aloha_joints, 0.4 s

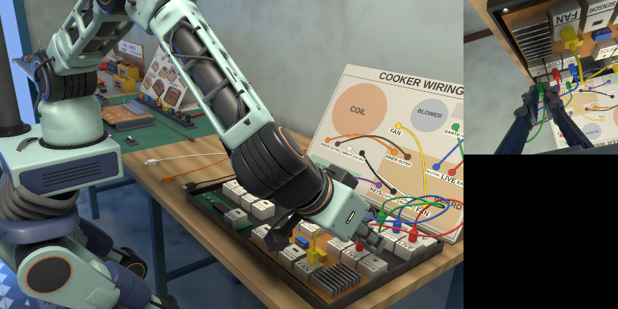R joints 83 54 -2 74 60 62 -117, 305 -612 886, 75 -2 -66, 3 100 0, 11. Torso joints 303. Base. Camera -195 -942 1257, 53 76 -38, 82 -58 0
[1.442, 0.948, -0.038, 1.287, 1.052, 1.081, -2.050, 0.08, 0.303, 0.000, 0.000, 0.000]

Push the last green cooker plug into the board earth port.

[1.433, 0.951, -0.036, 1.287, 1.054, 1.068, -2.045, 0.00, 0.303, 0.000, 0.000, 0.000]
